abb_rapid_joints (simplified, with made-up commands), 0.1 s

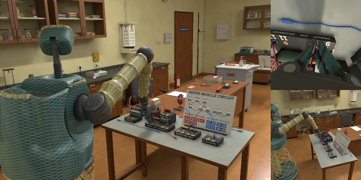R joints 121 10 18 93 -75 -30 91, 865 -190 67, 31 -16 -94, 43 90 -1, 11. Torso joints 679. Base. Camera -907 -935 817, 87 43 -24, 44 -90 -4
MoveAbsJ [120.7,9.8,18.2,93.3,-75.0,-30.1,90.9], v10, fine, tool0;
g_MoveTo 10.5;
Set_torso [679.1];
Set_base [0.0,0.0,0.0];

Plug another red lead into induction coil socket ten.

MoveAbsJ [119.5,10.6,18.8,92.3,-73.7,-30.7,88.8], v50, fine, tool0;
g_MoveTo 0.0;
